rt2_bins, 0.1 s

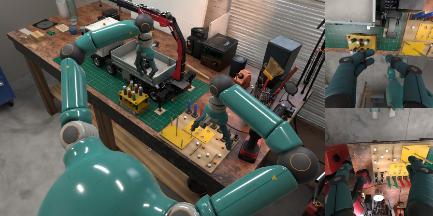R 429 -92 1004, 0 0 -100, 0 100 0, 126, tips 0 -75 146, 12 74 147, -12 74 147. L 506 307 1053, 0 0 -100, 0 -100 0, 25, tips 0 24 146, 12 -18 146, -12 -18 146. Base. Camera -157 -367 1735, 55 48 -69, 66 -75 0

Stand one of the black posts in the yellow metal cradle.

0 128 128 128 128 128 128 0 128 128 128 128 128 128 128 128 128 128 128 129 128 128 128 229 128 120 126 128 135 126 128 135 126 131 117 130
